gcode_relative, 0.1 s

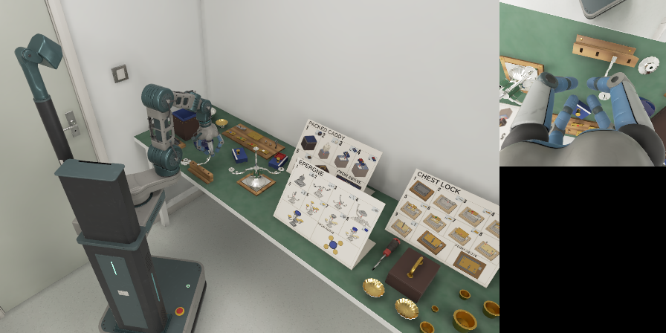R 415 -266 951, 4 -11 -99, 94 35 0, 30, tips 0 -25 158, 24 0 157, 0 24 157, -25 0 157. Base. Camera -1013 -677 2001, 78 12 -62, 15 -99 0

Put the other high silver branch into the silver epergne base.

G91 G1 X1.5 Y16.5 Z-8.6 A2.1 B1.7 C-2.8 S30.1
